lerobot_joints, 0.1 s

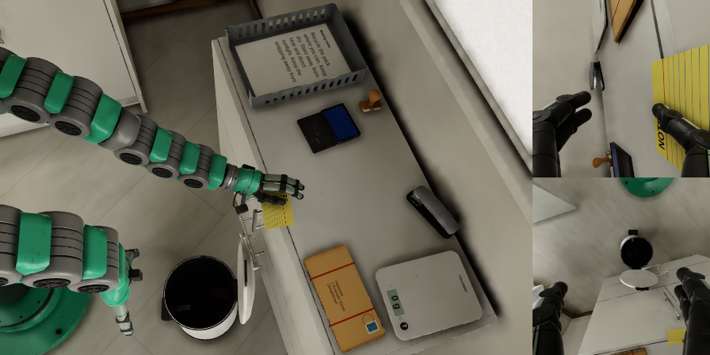R joints -16 10 10 17 -17 27 -88, 647 -186 1004, 0 0 -100, -10 99 0, 126, tips 0 -75 146, 12 74 147, -12 74 147. L joints -8 21 -1 18 2 -8 -1, 979 72 874, 92 -13 -38, -37 6 -93, 73, tips 0 46 145, 12 -44 147, -12 -44 146. Camera 867 -362 1943, 5 41 -91, 100 0 5
{"right_j1.pos": -15.8, "right_j2.pos": 10.4, "right_j3.pos": 10.0, "right_j4.pos": 16.5, "right_j5.pos": -17.2, "right_j6.pos": 27.2, "right_j7.pos": -88.2, "right_grip.pos": 100, "right_thumb_x.pos": 0.0, "right_thumb_y.pos": -74.9, "right_thumb_z.pos": 145.6, "right_index_x.pos": 11.5, "right_index_y.pos": 73.6, "right_index_z.pos": 146.7, "right_middle_x.pos": -11.5, "right_middle_y.pos": 73.6, "right_middle_z.pos": 146.7, "left_j1.pos": -7.8, "left_j2.pos": 20.8, "left_j3.pos": -0.9, "left_j4.pos": 18.5, "left_j5.pos": 1.9, "left_j6.pos": -8.1, "left_j7.pos": -0.9, "left_grip.pos": 58, "left_thumb_x.pos": 0.0, "left_thumb_y.pos": 46.2, "left_thumb_z.pos": 145.3, "left_index_x.pos": 11.5, "left_index_y.pos": -43.9, "left_index_z.pos": 146.6, "left_middle_x.pos": -11.5, "left_middle_y.pos": -43.9, "left_middle_z.pos": 146.5}

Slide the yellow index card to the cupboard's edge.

{"right_j1.pos": -15.8, "right_j2.pos": 10.4, "right_j3.pos": 10.0, "right_j4.pos": 16.5, "right_j5.pos": -17.2, "right_j6.pos": 27.2, "right_j7.pos": -88.2, "right_grip.pos": 100, "right_thumb_x.pos": 0.0, "right_thumb_y.pos": -74.9, "right_thumb_z.pos": 145.6, "right_index_x.pos": 11.5, "right_index_y.pos": 73.6, "right_index_z.pos": 146.8, "right_middle_x.pos": -11.5, "right_middle_y.pos": 73.6, "right_middle_z.pos": 146.8, "left_j1.pos": -7.4, "left_j2.pos": 20.5, "left_j3.pos": -1.1, "left_j4.pos": 18.6, "left_j5.pos": 0.3, "left_j6.pos": -8.0, "left_j7.pos": 0.5, "left_grip.pos": 50, "left_thumb_x.pos": 0.0, "left_thumb_y.pos": 38.2, "left_thumb_z.pos": 145.2, "left_index_x.pos": 11.5, "left_index_y.pos": -35.9, "left_index_z.pos": 146.6, "left_middle_x.pos": -11.5, "left_middle_y.pos": -34.9, "left_middle_z.pos": 146.5}
